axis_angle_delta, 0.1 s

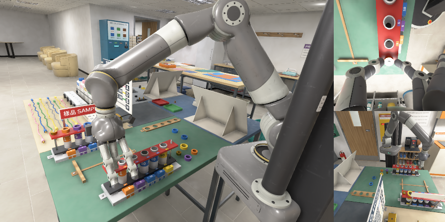R 249 535 944, -4 -1 -100, -95 -32 4, 26, tips 0 -26 176, 30 124 157, 0 24 178, -30 119 162. Base. Camera -275 549 1347, 86 -35 -37, -35 -94 8

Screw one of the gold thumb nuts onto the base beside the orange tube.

position: 0.0 0.0 -0.2; rotation: 0.00 0.00 1.00 6.5; gripper: 1.0; thumb: 0.0 -0.1 0.0; index: 0.0 0.1 0.0; middle: 0.0 -0.4 0.0; ring: 0.0 0.6 -0.6
base: 0.0 0.0 0.0
